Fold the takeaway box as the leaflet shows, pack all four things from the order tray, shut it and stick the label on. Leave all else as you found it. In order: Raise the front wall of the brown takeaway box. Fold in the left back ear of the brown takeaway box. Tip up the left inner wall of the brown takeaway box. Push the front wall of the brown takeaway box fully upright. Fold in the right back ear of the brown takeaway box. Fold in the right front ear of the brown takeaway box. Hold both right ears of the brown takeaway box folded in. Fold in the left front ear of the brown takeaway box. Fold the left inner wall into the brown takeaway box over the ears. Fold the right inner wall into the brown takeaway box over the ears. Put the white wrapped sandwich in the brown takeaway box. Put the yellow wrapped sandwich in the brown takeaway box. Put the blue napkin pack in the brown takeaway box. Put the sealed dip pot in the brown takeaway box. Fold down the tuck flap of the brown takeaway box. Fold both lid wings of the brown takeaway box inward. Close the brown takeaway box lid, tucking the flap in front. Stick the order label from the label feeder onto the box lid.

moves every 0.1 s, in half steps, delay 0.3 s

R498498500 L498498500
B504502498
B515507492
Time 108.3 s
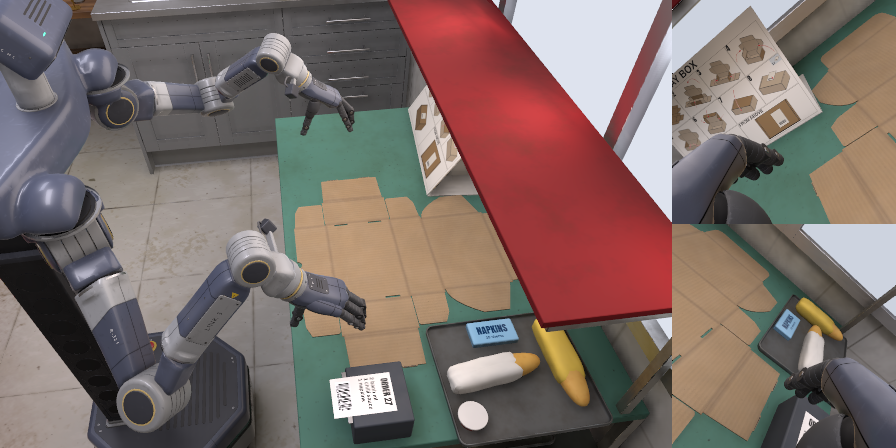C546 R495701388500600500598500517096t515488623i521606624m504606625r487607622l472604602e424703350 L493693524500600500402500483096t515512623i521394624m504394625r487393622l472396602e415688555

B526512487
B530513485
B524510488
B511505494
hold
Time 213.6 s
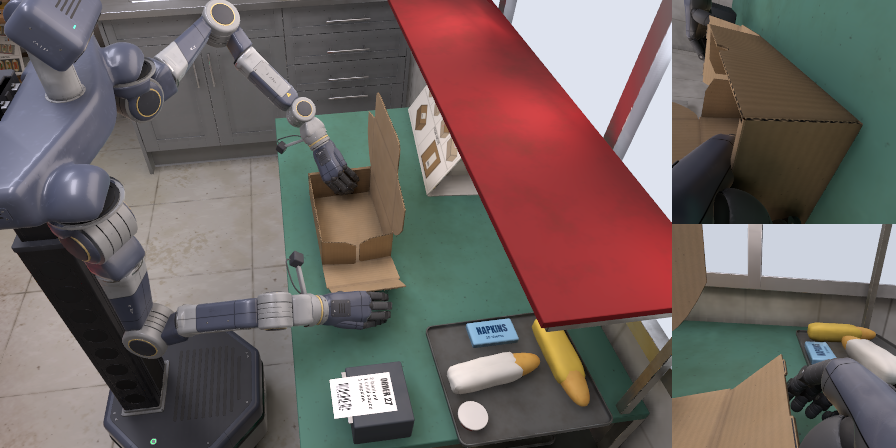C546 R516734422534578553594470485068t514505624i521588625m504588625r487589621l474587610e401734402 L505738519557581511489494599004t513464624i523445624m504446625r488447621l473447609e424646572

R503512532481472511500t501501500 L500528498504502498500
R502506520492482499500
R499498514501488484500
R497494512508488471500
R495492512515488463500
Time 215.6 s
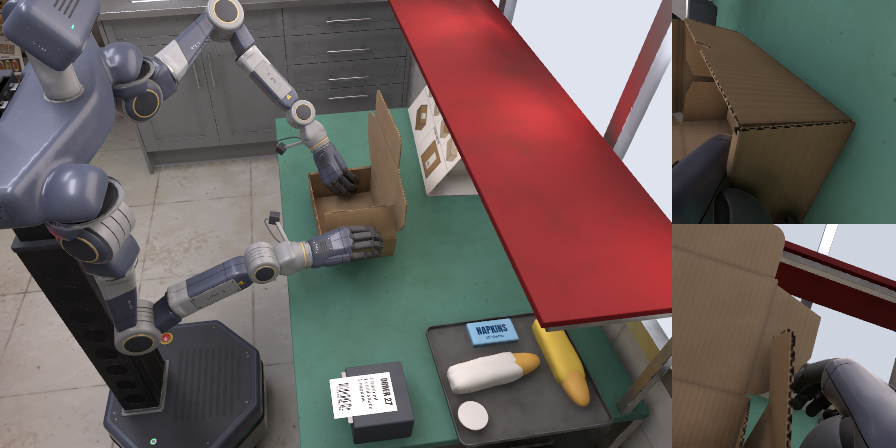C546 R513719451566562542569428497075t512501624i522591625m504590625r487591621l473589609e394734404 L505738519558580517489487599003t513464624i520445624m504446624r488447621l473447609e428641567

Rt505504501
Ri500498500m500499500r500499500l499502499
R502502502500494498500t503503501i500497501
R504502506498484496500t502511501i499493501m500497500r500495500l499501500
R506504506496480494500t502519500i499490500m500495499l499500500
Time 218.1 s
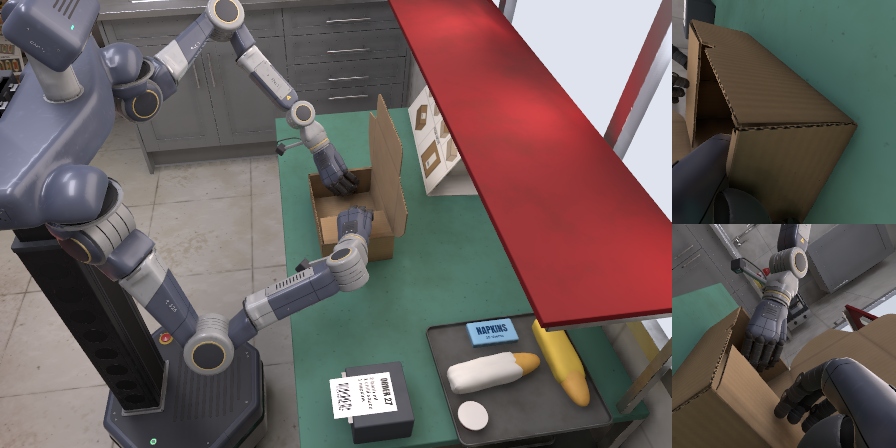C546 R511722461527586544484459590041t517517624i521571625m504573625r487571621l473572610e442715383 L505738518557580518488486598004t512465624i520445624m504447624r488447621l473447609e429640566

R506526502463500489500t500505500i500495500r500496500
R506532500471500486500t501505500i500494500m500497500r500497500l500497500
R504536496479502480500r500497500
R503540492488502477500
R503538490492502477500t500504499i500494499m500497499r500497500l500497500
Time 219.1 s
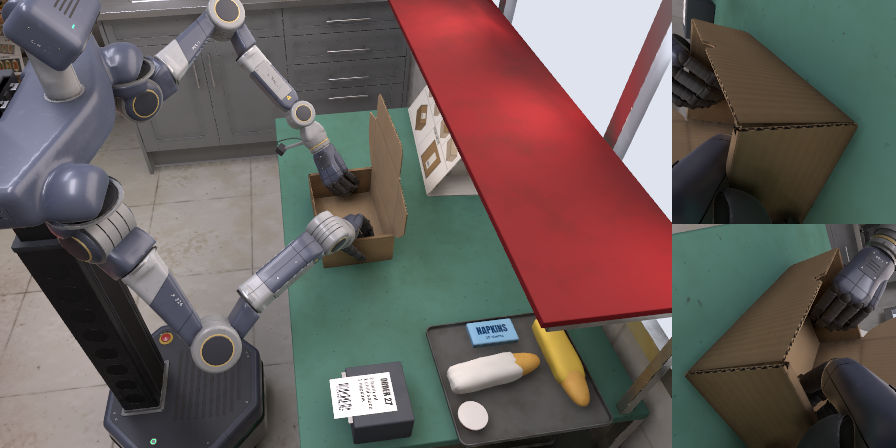C546 R513735459551586506483504598025t516527623i521568625m504566625r487562621l473564610e443714382 L505739518557580518488486598003t512464624i520445624m504446624r488447621l473447609e429639566

R502502500500500500500t500506498m500496499r501498499 L502502500500500500500
Rt500507499i500490498
R502502496t500509498 Li500513495r500502499
Rt501513497i500490498m500496499l500498500
Rt501514497i500489498
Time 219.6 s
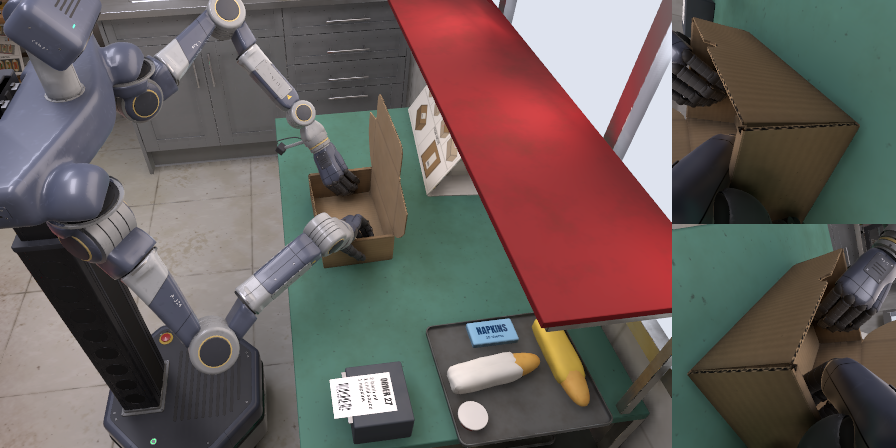C546 R513735459553585507482504598023t516527623i521567625m504564625r488561621l473563610e441715382 L505738518556581519487485598004t513464624i520444624m504446625r488447621l473447609e430638565

Rt501515496i500488497m500495499 L498506500
R498506494508502503500t501516496 L498514502498504498500
R497508490516502503500t501517495i500487496m500495498 L496520502498506498500
R499506490524502506500 L496522504
R503504490528502506500t502517494i499486496m500493497r500498499
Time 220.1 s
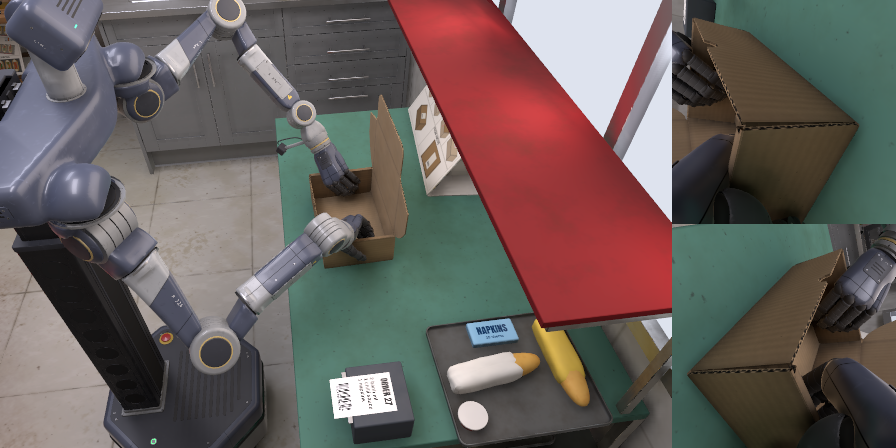C546 R513735459553585507482503598021t516528624i521566626m504564625r488560621l473561610e441715382 L506738518557580519487486598004t513464624i520444624m504446625r488447621l473447609e430638565

R503502492524502506500t503518494i499485496
R502502494518502503500t504520494i499482495m501489497r500496499l500498500
hold
Rt505521493i499482494m501489496r500494498l500496499
Rt506522492
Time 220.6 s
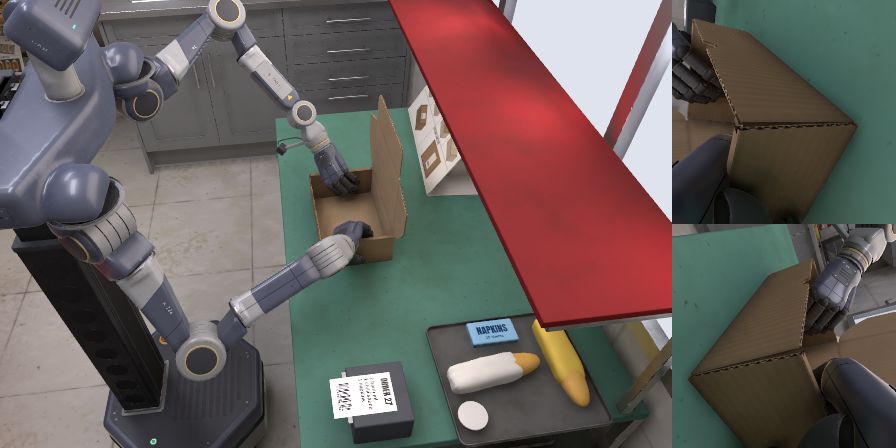C546 R513735458549584524483483597019t514531623i521566626m504565626r488563622l473561610e435719382 L505738518557580518488486598004t512464624i520445624m504446625r488447621l473447609e429639566

Rt506523491r500494498l500495499
hold
R502500500t505521493i500488496l501496499
R502500500500502502500t502509498i500495499m500497499r500498499l501498499
R502500502496502502500t500499500i500501500m500501500r500501500l500501500
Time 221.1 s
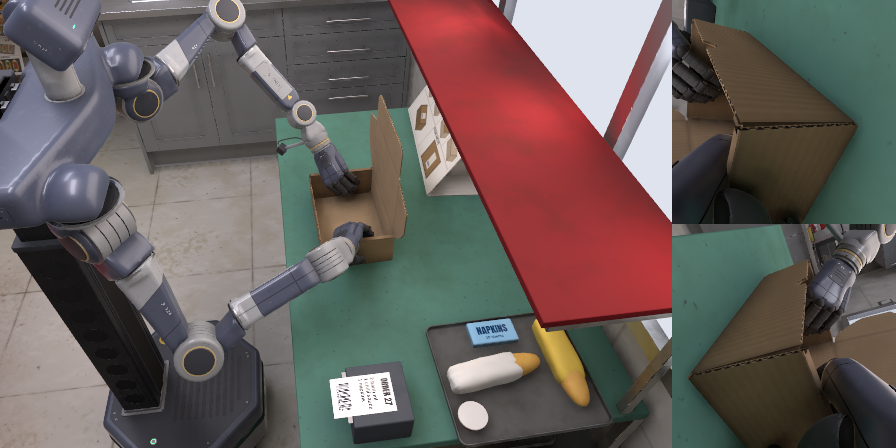C546 R513735458550583525483481597013t514533622i520561625m505561625r487561621l472561610e434720382 L505738518557580518488486598004t512464624i520445624m504446625r488447621l473447609e429639566

R500500504488502499500t500498500i500502500m500502500r500502500
R500500504482502497500t500499500l500501500
R500500506478500496500l500501500
R500502506478500496500t501498501m499499500r500499501l500497500
R500504504480500496500t501502502m499496500r500496501l500494500
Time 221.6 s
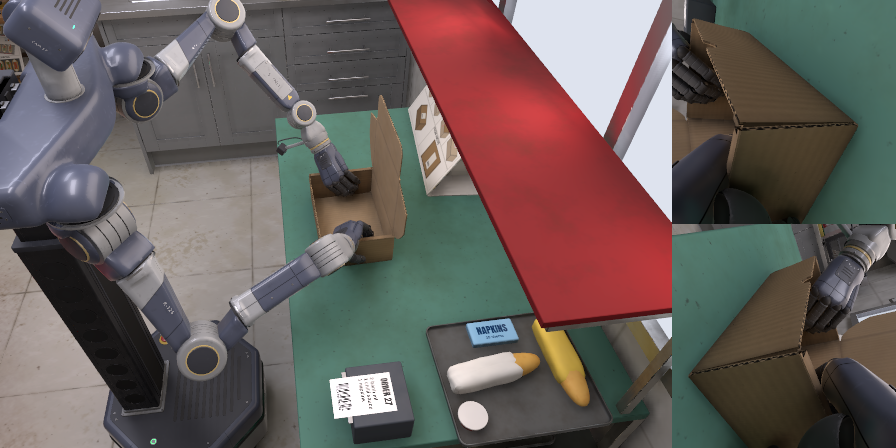C546 R513735458550584519484488598017t514531623i521563625m505563625r487562621l472561610e435719382 L505738518557580518488486598004t512464624i520445624m504446625r488447621l473447609e429639566

R500506504484500497500t501497501l500494500
R500506502490500499500m500498500r500494500l500494499
Rt501508498i500495499m501499499r500497500l500502499
R502504500504500500500t502521494i500489497m501496498
R502502498514500503500t503530488i499484494m501493496r501497498l500504500
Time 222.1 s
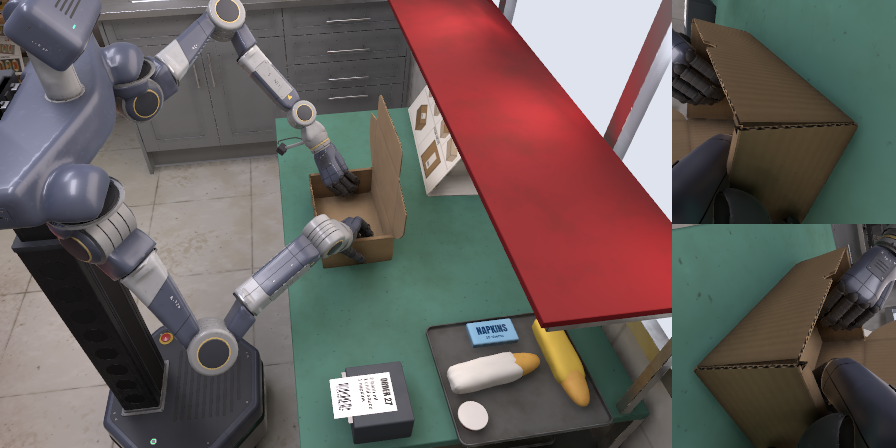C546 R513736458553585504483505598018t515529624i521563625m504561625r487559622l472556610e440716382 L505738518557580518488487598004t512464624i520445624m504446625r488447621l473447609e429640566

R502500496524500506500i499484494m500492497r501496498
R502498496532500507500t503528489i499483494m500491497r501493497l500499500
R500496500530500504500t503525490i500486495e474516496
R500496504522500504500i500491496m500495498
R500496504514500501500t504524490i500492497r501493497
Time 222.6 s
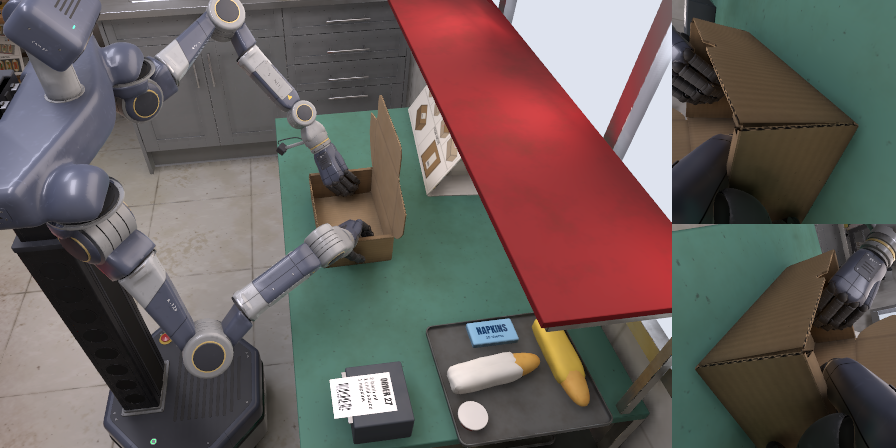C546 R513736457551585514484494598004t515537622i520556623m504557623r488557621l472559609e438717382 L505738518557580518489486598004t512464624i520445624m504446625r488447621l473447609e429640566

R500496504
Rl500496499
Ri500493497
hold
Rt505525490
R500496506500502498500
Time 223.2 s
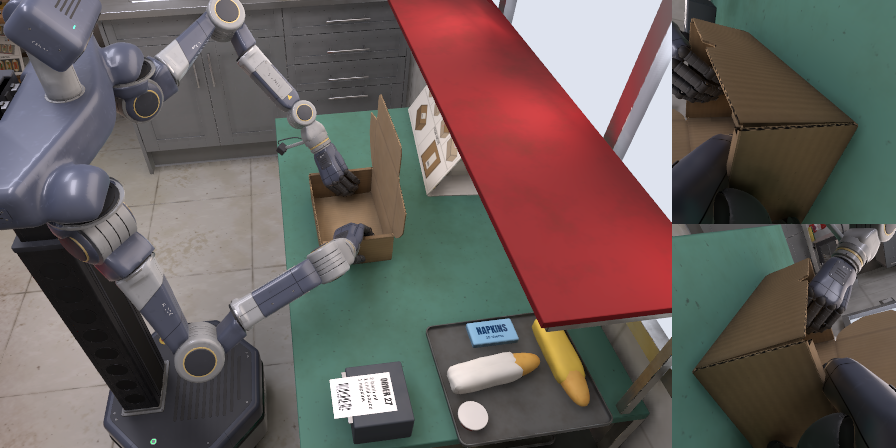C546 R513736457549584525483481597005t514536623i521554624m504556624r488557622l472561610e434720381 L505738518557580517489487598004t512464624i520445624m504446625r488447621l473447609e429640566

R502496506496502498500
R502494506494500498500
R502494506494500498500
R501496508494500498500
Rt504524490
R502498506m500495497
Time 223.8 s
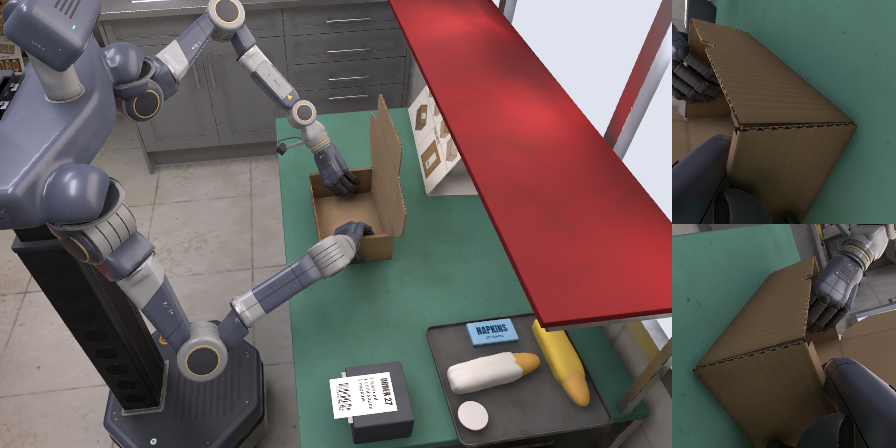C546 R513735457549585521483486598004t515536623i521555624m504556624r488557622l473560609e435719381 L505738518557580517489487598004t512464624i520445624m504446625r488447621l473447609e429640567

R502498506502502498500
Ri499493497
hold
Rt504523490
R500504506498500494500t504519493i500496499m501496498r500494498
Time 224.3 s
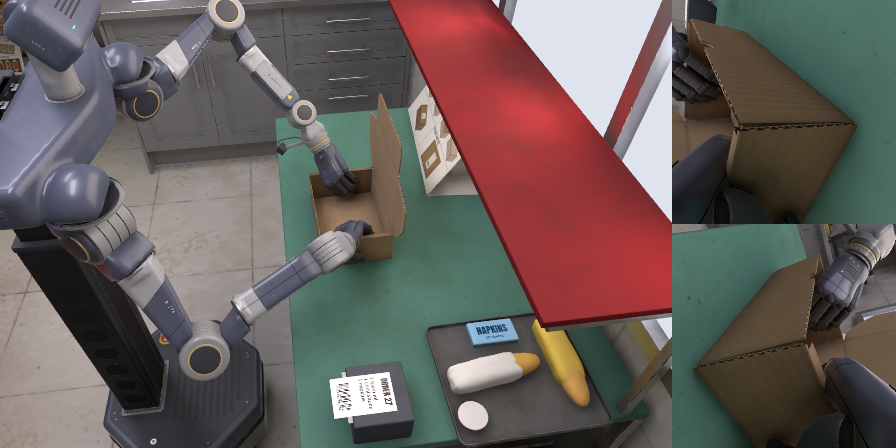C546 R513735457550585518483489598004t515536623i521555624m504556624r488557622l473559609e437718381 L505738518557580517489487599004t512464624i520445624m504446625r488447621l473447609e429640567

R500512506493502485500t503515494i500498499m501497498
R497516508489502481500t503513496i500499500r500495498
R497518508487502481500t502512497m500498499
R497522508491500487500t502510497i500499500l501499500
R497526508
R498532506t501511496i500497498m500499500r501498499
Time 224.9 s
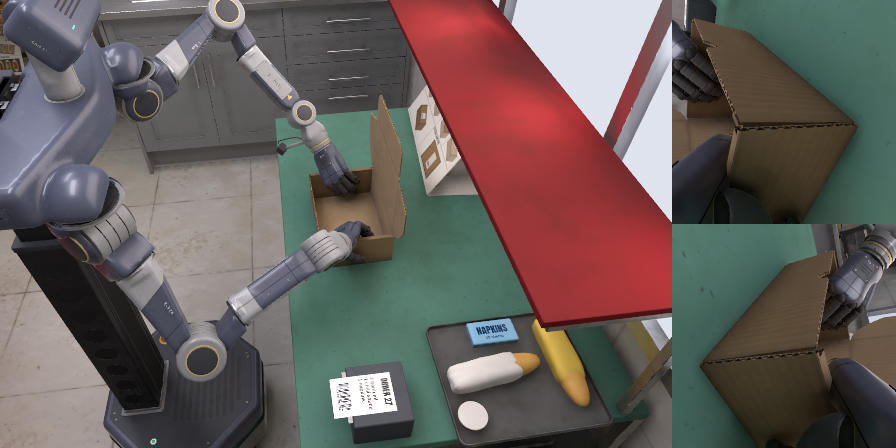C546 R513737457557581513483495598005t516536623i521556624m505556623r487556622l472558609e434719381 L505738518557580518488487598004t512464624i520445624m504446625r488447621l473447609e429640566

R498536506
R500538506t502511497
R500540506t502510497r500499500
R500540504
hold
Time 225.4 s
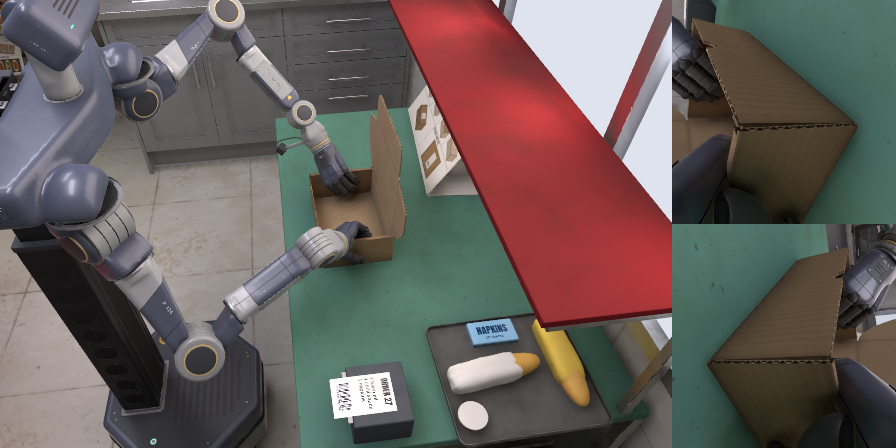C546 R513737457560579510484500599006t514535623i521556624m504556624r488556621l473557609e434720382 L505738518557580518488486598004t512464624i520445624m504446625r488447621l473447609e429640566

hold
Rt504516495i499496499r500498499
Rt505525489i499491496m500496498r500497499 Le486530519
Rt505526489i499490496 Le482540525
Rt505527488i500489496m500494498r501497499 Le482544525
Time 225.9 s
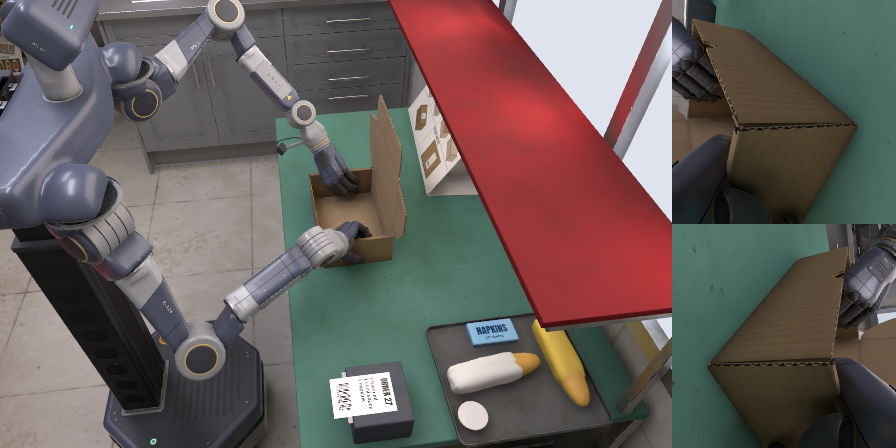C546 R513738457559580509485500599006t513535623i521555623m504556624r488556622l473557609e434720382 L505738518557580518488486598004t512464624i520445624m504446625r488447621l473447609e430640566

Rm500495498r501496499 Le480542524
Le480546524
Le476550526
Le476552524
Le474558524
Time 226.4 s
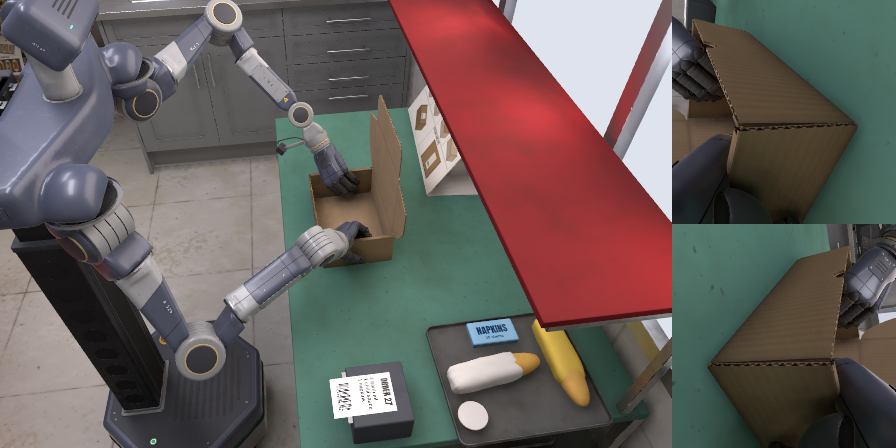C546 R513738457559580509485500599004t513536623i521554624m504555624r488555622l473557609e434720382 L505738518557580518488487598004t512464624i520445624m504446625r488447621l473447609e427644569

L496522502e474562522
Le470566524
Le464576521
Le467586515
Le463592511
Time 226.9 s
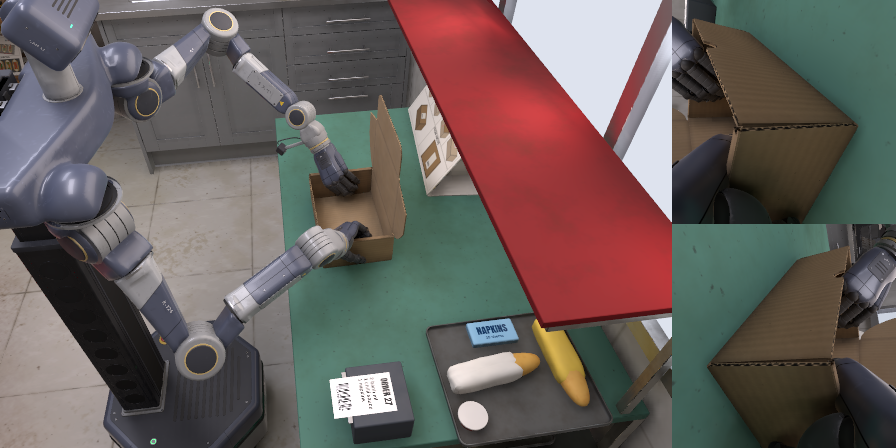C546 R513738457559580509485500599004t513536623i521554624m504555624r488555622l473557609e434719382 L505738518557580518488487598004t512464624i520445624m504446625r488447621l473447609e423652573

Le461598505
L498522502e460602497
Le463604487
R502536504 L498520502e467592483
R502532504500498494500 L498516502e477562486
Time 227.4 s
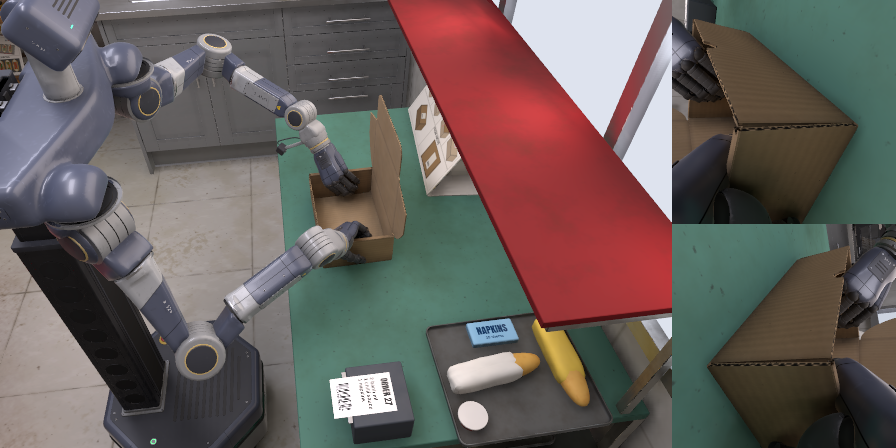C546 R513738457559580509485500599004t513536623i521554624m504555624r488555622l473557609e434720382 L505738518557580518488487598004t512464624i520445624m504446625r488447621l473447609e415670577

R502526504 L498512500e485536491
R504516504500496496500 L498506500500500498500e490514497
R508510503500494498500 L496502496500496498500
R516506501502488498500 L491498493500492498500
R524504500502482498500 L483498487498486498500
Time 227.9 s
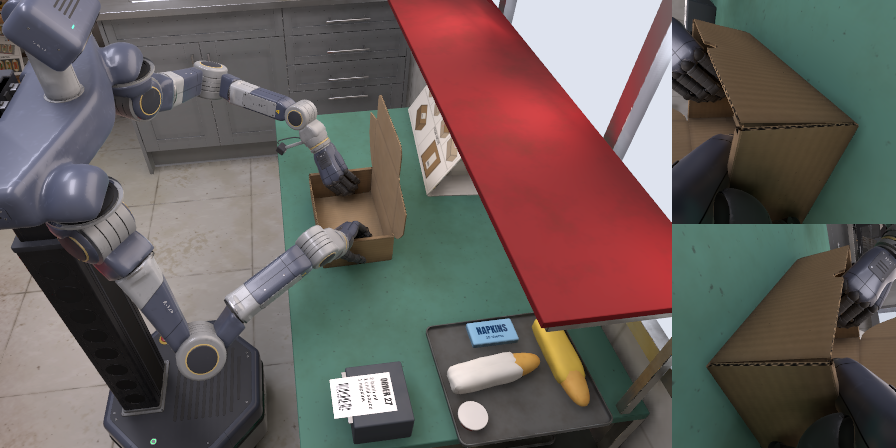C546 R513738457559580509485500599004t513536623i521554624m504555624r488555622l473557609e434720382 L505738518557580518488486598004t513464624i520445624m504446625r488447621l473447609e410687574

R528504498502478498500 L479498482498480498500
R528506498502474498500 L478498478500476498500
R526506500502474498500 L478498478500476498500
R524506502502478498500t503517494i499493497m500497499r500497499 L479500480498480498500t502481493i500508497m501504498r500501500
R518506503502484498500t500503499i500499500m500499500r500499500 L483500485498484498500t500497499i500501500m500501500r500501500
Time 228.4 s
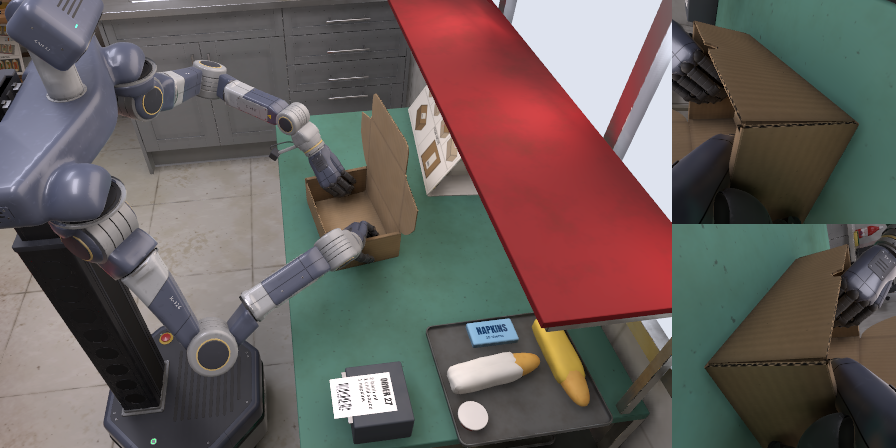C546 R519738458556581517471500596004t513536623i521554624m504555624r488555622l473557609e440715381 L502738517554580526475486596004t514464624i520444624m504446625r488447621l473447609e408687575

R510506503502490498500t500499500i500501500m500501500r500501500l500501500 L489500487500488498500t500501500i500499500m500499500r500499500l500499500e500512494
R504506500t500498500i500503500m500503500r500503500l500503500 Lt500502500i500497500m499497500r500497500l500497500e502504496
R502506498500498498500t500497500i500504500m500504500r500504500l500505500 Lt500502500i500496500m500496500r500495500l500495500
Rt500495500i500507500m500507500r500508500l500508500 Lt500504499i500493500m500492500r500492500l500492500
R498498500t501493500i500508501m500508501r500511500l500510500 L500496500t501505499i500493500m500493500r500491500l498489500
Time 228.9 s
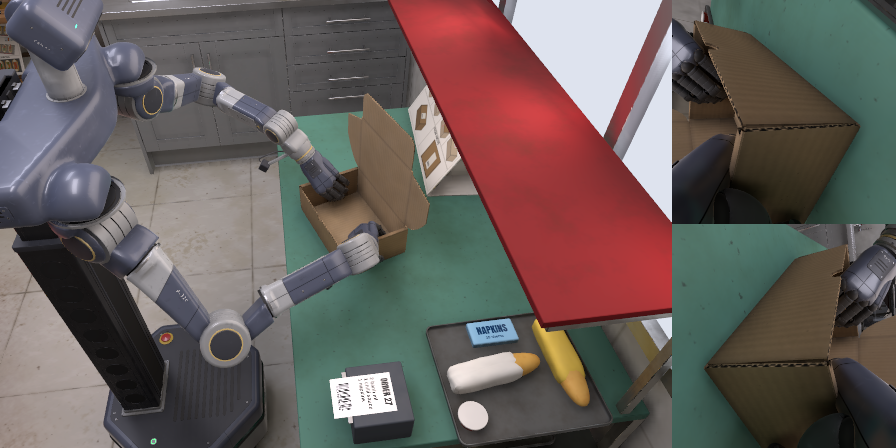C546 R523738458553581526457499590008t513533623i521555624m504556624r488556622l473557609e447710383 L498738513550580534460487591008t513467625i520444625m504445625r488447621l473447609e407691573

R500482500t501490501i500512501m500512501l499513500 L500488500500500500500t501512499i500487500m500488500r500486501l500485501
R500460498t501494501i500508501m500508501r500508500l499508500 L498472500t501505500i501494501m500494500r500492501l500491500
R498432500t501493501i500509501m500509501r500508500l499508500 L498448500t501508501i501490501m500490501r500489501l500489500
R494414494e523468486 L496428500498500500500i501495500m500494500r500494500l500493500e515462513
R492408477t501488500i500513500m500512500r500511500l500510500e522464478 L494416502496498502500t500506500i500493500m500492500r500492500l500492500e515454515
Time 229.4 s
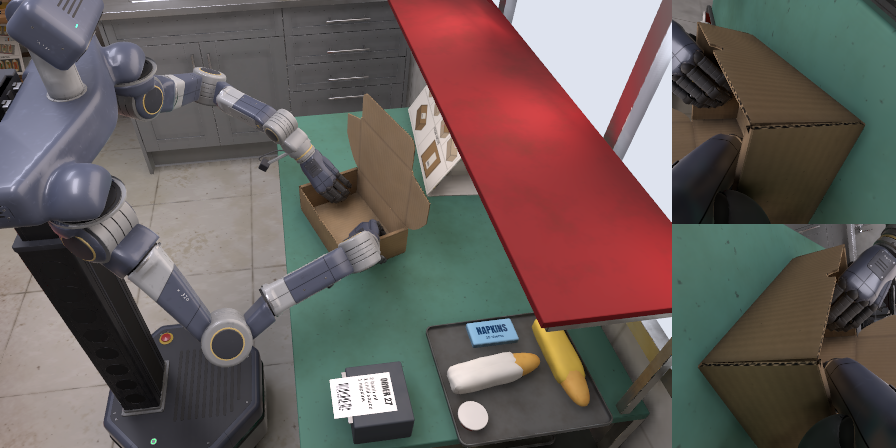C546 R524735458553581526456500590029t514524624i521568625m504568625r488568622l473572609e448709383 L498736513550580534460487591029t514476624i520431625m503433625r488433621l472431609e407691573

R490414455t500483500i500517500m500516500r500517500l500516499e512470471 L486416505490492503500t500504500l501495500e503462514
R485428431t500485500m500514500r500514500l500514499e497478462 L473430510477482506500
R482446420r500509499 L460448519467476509500l500499500
R483462434 L452460522461472513500
R489476457 L450466526459470515500
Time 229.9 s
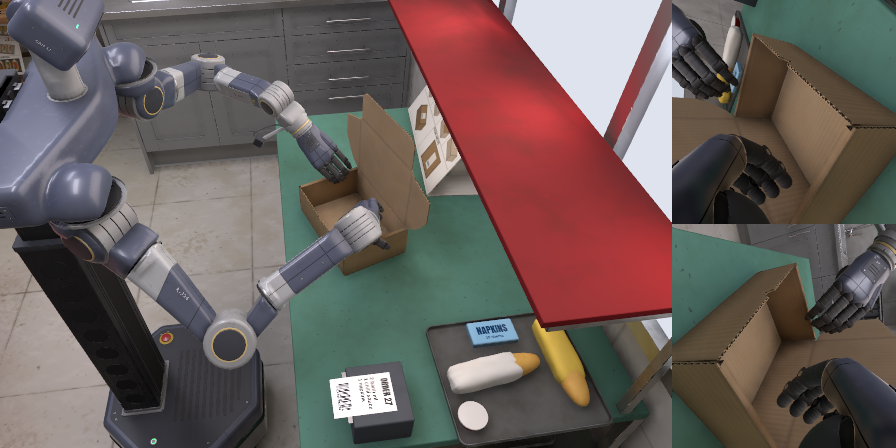C546 R522713451554580526456500590062t515508625i521586626m504586626r488586622l472589609e452702378 L496716514547583531456492590045t515483625i521423625m503423625r488422622l473420609e409682576

R495490482 L450468528457468515500
L450470528457468515500
L450472526459468513500
L454476522463472511500
L465480515471480510500
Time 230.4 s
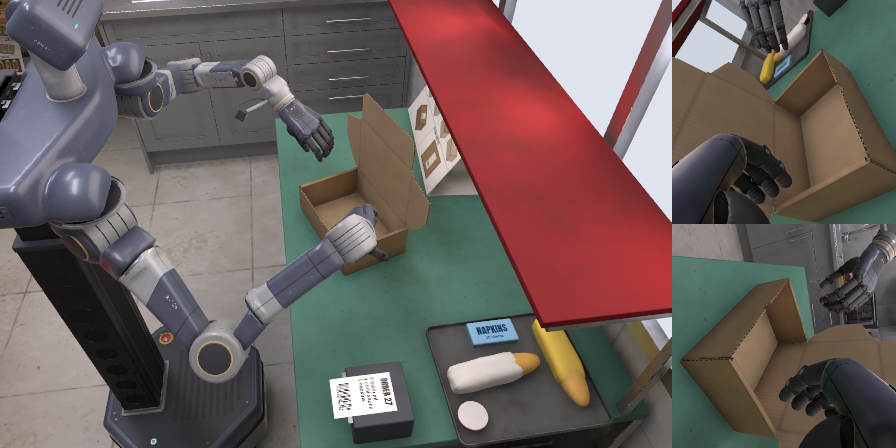C546 R519706439554580526456500590073t515503625i521590626m504590626r488591621l472593608e449700370 L482706520530595507433516572047t515484625i521422625m503423625r488422622l472420609e393686579

L477488508483488507500
L490496503494494504500
hold
hold
hold
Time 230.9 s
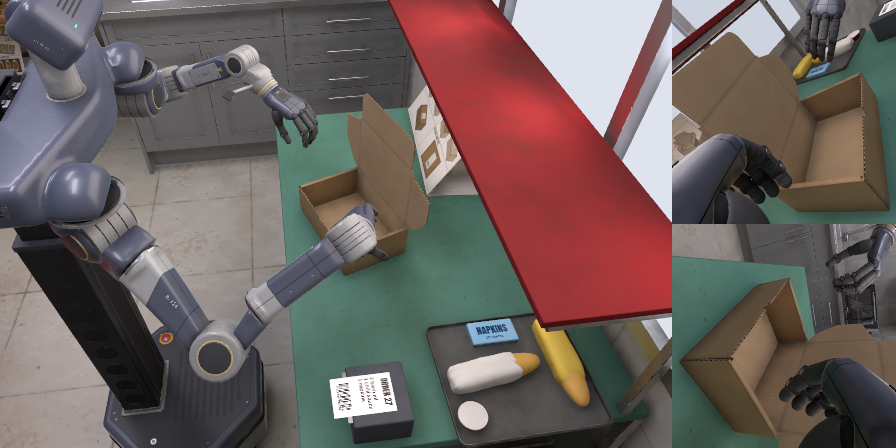C546 R520706439554580526456500590073t515503625i521590626m504590626r488591621l472593608e449700370 L473701524523596487418526552047t515484625i521422625m503423625r488422622l472420609e378692577

L498498500
hold
R498500498
R498504494498504504500
R497508488495512508500
R497512484493518509500
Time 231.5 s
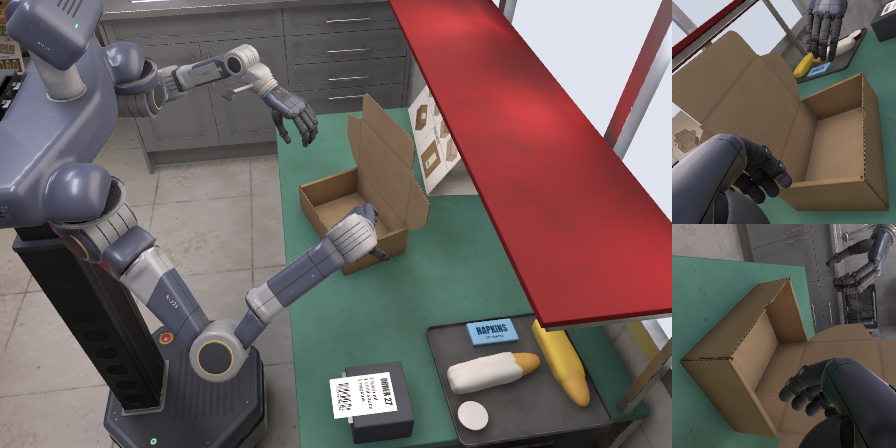C546 R520706439554580526456500590073t515503625i521590626m504590626r488591621l472593608e449700370 L473701524522597487418526552047t515484625i521422625m503423625r488422622l472420609e378691577

R496516478493524511500
R498520472491530515500
R499522466489536517500
R497522462489544517500
R495522457491550517500
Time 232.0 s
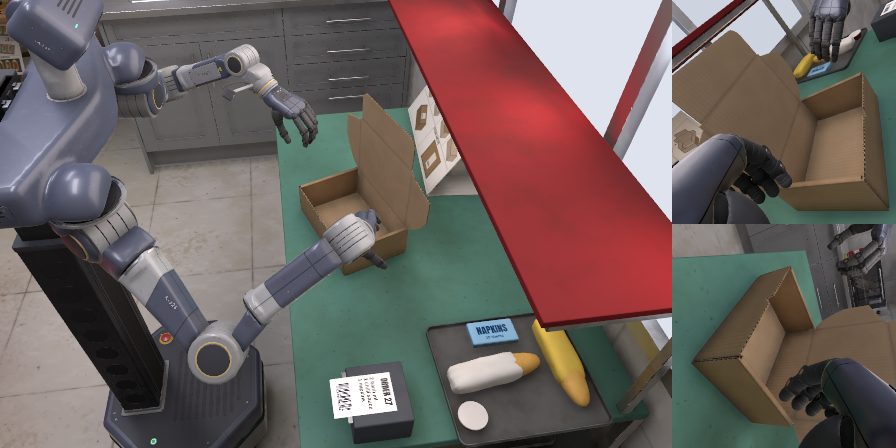C546 R519709435550585516468501595073t515503625i521590626m504590626r488591621l472593608e448700369 L473701524522597487418526552047t515484625i521422625m503423625r488422622l472420609e378691577

R497520456491556517500
R498518454493560515500
R498516454495564512500e487504487
R498512454497568510500e487502485
R500506452500570504500e487502489
